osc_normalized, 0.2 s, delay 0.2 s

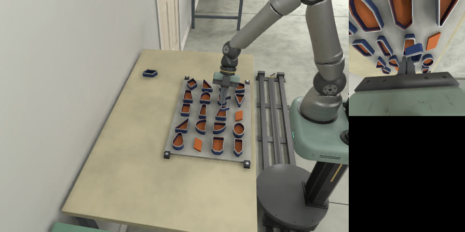R 454 40 91, 8 45 -89, -100 3 -8, 1. Base. Camera 441 1004 915, 17 -70 -69, -98 -19 -5

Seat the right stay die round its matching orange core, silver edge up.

[-0.128, 0.008, -0.030, 0.122, 0.041, 0.038, 1.00, 0.000, 0.000, 0.000]
